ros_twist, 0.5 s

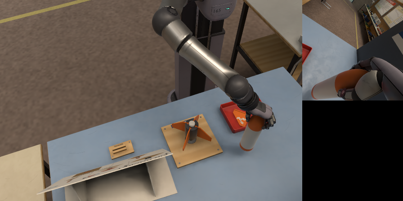R 590 -38 994, 0 0 -100, 42 91 0, 41, tips 13 13 105, 18 66 106, 2 67 105, -10 60 102. Base. Camera 994 -426 1780, -60 6 -80, 21 97 -8

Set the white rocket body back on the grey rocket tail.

twist: {linear: {x: -0.064, y: -0.124, z: 0.134}, angular: {x: 0.00, y: 0.00, z: 1.46}}
gripper: {position: 0.026}
thumb: {thumb_x: 0.000, thumb_y: 0.000, thumb_z: 0.000}
index: {index_x: 0.000, index_y: 0.000, index_z: 0.000}
middle: {middle_x: 0.000, middle_y: 0.000, middle_z: 0.000}
ring: {ring_x: 0.000, ring_y: 0.000, ring_z: 0.000}
cmd_vel: {linear: {x: 0.000, y: 0.000}, angular: {z: 0.000}}
